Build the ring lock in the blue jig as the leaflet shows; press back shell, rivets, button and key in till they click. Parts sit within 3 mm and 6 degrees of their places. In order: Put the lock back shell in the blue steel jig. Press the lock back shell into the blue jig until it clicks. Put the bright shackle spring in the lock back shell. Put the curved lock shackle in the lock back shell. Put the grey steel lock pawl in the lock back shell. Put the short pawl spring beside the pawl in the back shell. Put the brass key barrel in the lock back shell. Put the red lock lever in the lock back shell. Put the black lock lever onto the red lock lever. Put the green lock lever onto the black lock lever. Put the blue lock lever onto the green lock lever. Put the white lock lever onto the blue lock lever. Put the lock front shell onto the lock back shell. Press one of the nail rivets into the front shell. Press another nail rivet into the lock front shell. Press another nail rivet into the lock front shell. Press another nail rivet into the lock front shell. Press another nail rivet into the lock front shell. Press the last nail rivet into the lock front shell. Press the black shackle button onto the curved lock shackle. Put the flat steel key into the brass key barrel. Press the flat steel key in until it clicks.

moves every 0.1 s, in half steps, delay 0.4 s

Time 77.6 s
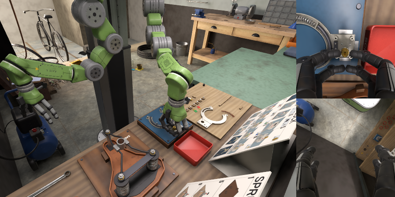C535 R375629396500600501596500471126t518426647i518574647m482574647r482426647e429592444 L528630374500600500566500425016t518515631i518483631m482491631r482508631e518564450

L504478509500496502500
L518474520497486504500
L539480539495474505500
L557488557490462508500
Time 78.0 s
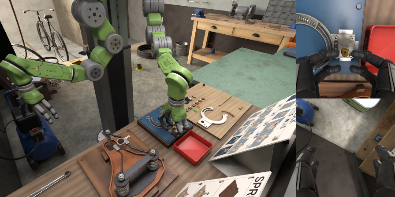C535 R375629396500600501596500471126t518426647i518574647m482574647r482426647e429592444 L528630374500600500566500425021t518518631i518480631m482483631r482517631e518564450

L569496570486452509500
L573502573483444511500
L571502572482438508500
L569504570480436506500
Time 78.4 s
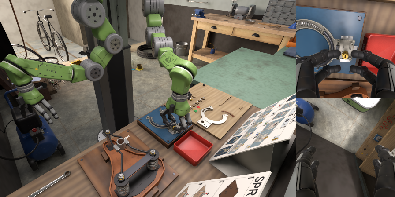C535 R375629396500600501596500471126t518426647i518574647m482574647r482426647e429592444 L532626378498600498574500433019t518517631i518483631m482483631r482517631e520566456

L569504570481436504500
L569504572481440502500
L569504570482442498500
L564506565484448497500
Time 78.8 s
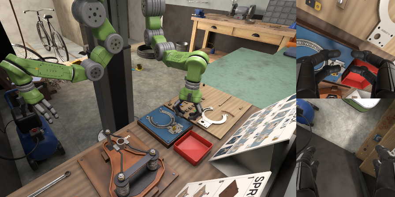C535 R375629396500600501596500471126t518426647i518574647m482574647r482426647e429592444 L547625392495598483595499468019t518517631i518483631m482483631r482517631e524579474

L556510557486460497500
L542518544491472496500
L525526528495480497500
L512522513
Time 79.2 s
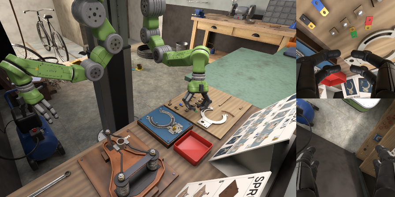C535 R375629396500600501596500471126t518426647i518574647m482574647r482426647e429592444 L563626407505594468599500514019t518517631i518483631m482483631r482517631e523589492

L505510505498496498500
hold
hold
L497504504502502500500t500498500i500502500m500502500r500498500
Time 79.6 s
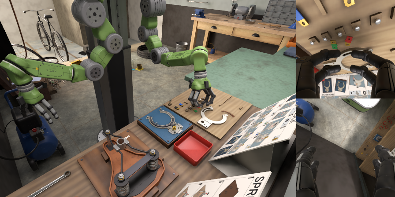C535 R375629396500600500596500471126t518426647i518574647m482574647r482426647e429592444 L572630416515591462593500537019t518517631i518483631m482483631r482517631e521594500

L497508504t500497498i500504498m500503498r500496498
L499510504t500498500i500502500m500502500r500498500
L500510502t500498499i500503499m500503499r500497499
L500512502500500502500t500500501i500500501m500500501r500500501
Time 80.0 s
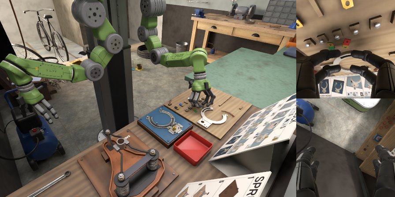C535 R375629396500600501596500471126t518426647i518574647m482574647r482426647e429592444 L573631416516591462592499539019t518517631i518483631m482483631r482517631e520594501

L500512502
L500508502i500499500r500501500
L500504502
hold
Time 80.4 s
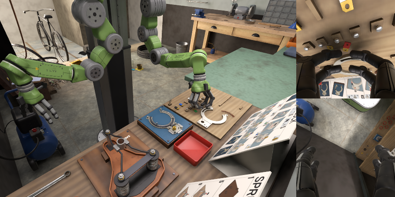C535 R375629396500600501596500471126t518426647i518574647m482574647r482426647e429592444 L573633417516591463593499538013t518515630i518485630m482485630r482515630e520595501

hold
hold
hold
L500502502
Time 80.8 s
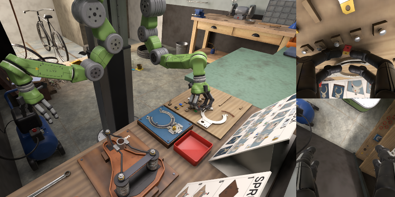C535 R375629396500600500596500471126t518426647i518574647m482574647r482426647e429592444 L573635417515592463593500538013t518515631i518485631m482485631r482515631e520595501

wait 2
Lt500495500i500505500m500505500r500495500
hold
Lm500505500
Lt500501500i500500501m500505500r500495500
Lm500505500r500495500
Lm500505500r500495500
Lt500499500i500501500m500501500r500499500
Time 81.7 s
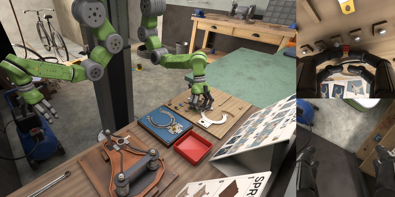C535 R375629396500600500596500471126t518426647i518574647m482574647r482426647e429592444 L573636417515592463593500538008t518512631i518488631m482489631r482511630e520595501

Lt500497499i500505498m500503498r500497498
Lt500496498i500506497m500505496r500495496
Lr500495497
hold
Lm500504498
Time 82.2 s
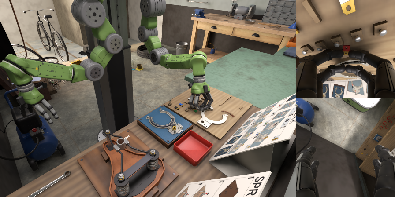C535 R375629396500600500596500471126t518426647i518574647m482574647r482426647e429592444 L573636417515592463593500538008t518512630i518488630m482493631r482507631e520595501

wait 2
L502492502
L502478502
L491466514500502500500t500497499i500505498m500503499r500498499
L474464537500508500500i500504498m500502499
L457476558500514500500
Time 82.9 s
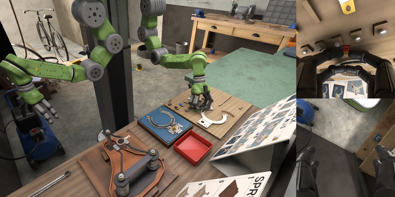C535 R375629396500600500596500471126t518426647i518574647m482574647r482426647e429592444 L573636417515592463593500538007t518512630i518488630m482494630r482506630e520595501

L447494575500520500500r500498499
L445508576500520500500i500505498
L451514569500518500500m500503498r500497499
L462520553500514500500t500496498i500506497m500504498r500497498
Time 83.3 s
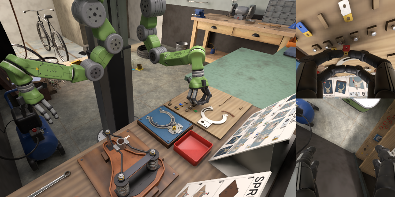C535 R375629396500600501596500471126t518426647i518574647m482574647r482426647e429592444 L569629422514592462594500534007t518512631i518488631m482494630r482506630e518594504

L477526534500508500500i500507497m500505498r500495498
L488526518502504500500i500506497m500504498r500496498
L496518507502502502500t500497498i500505498m500503499r500498499
hold
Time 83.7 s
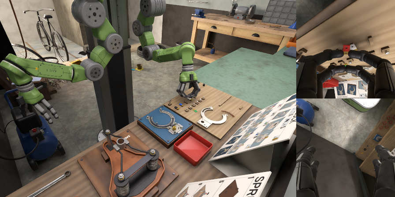C535 R375629396500600500596500471126t518426647i518574647m482574647r482426647e429592444 L558631437509591460598499521007t518512631i518489631m482494630r482506630e508596519

hold
L500500502
hold
hold
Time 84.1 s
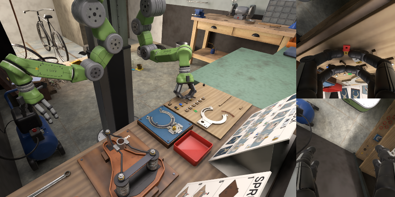C535 R375629396500600500596500471126t518426647i518574647m482574647r482426647e429592444 L555635440507592461598500518007t518512631i518489631m482494630r482506630e504596523

Lt500498499i500502499m500501499r500499499
Lt500500501i500501500m500501500r500499500
Lt500501500i500499500m500499500r500501500
Lt500502500i500498500m500498500r500502500
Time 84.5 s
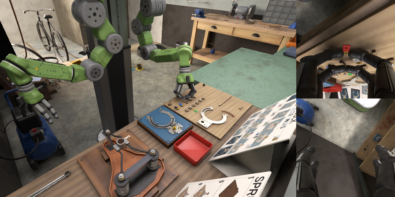C535 R375629396500600500596500471126t518426647i518574647m482574647r482426647e429592444 L555635440507592461598500518007t518512631i518489631m482494630r482507630e504596523

Lt500503500i500497500m500497500r500503500
Lt500504500i500496500m500492500r500507500
Lm500493500
hold
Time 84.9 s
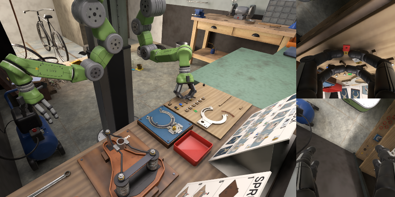C535 R375629396500600500596500471126t518426647i518574647m482574647r482426647e429592444 L555635440507592461598500518008t518512631i518488631m482493631r482508630e504596523

hold
hold
L500496500500504500500
L500490500502510500500
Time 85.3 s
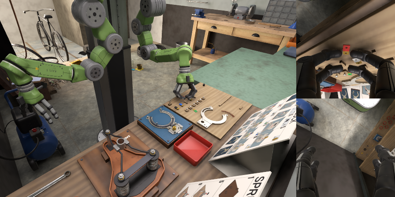C535 R375629396500600500596500471126t518426647i518574647m482574647r482426647e429592444 L555635440507592461598500518015t518516631i518485631m482486631r482514630e504596523

L500486502504522501500t500499500
Re500498500 L499488504508538500500i500501499e519500475
L497488505511550498500
L497490505513560499500
L495492505515566499500t500499499
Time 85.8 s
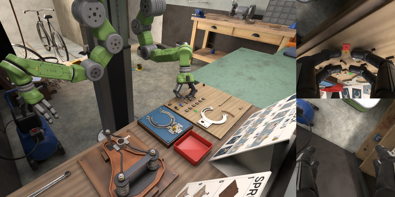C535 R375629396500600500596500471126t518426647i518574647m482574647r482426647e429592444 L555634440506592461599500515016t518517631i518484631m482485631r482515630e505596522

L492494507515568497500
L492494507512568492500
L492496507512570490500
L490496508510568490500
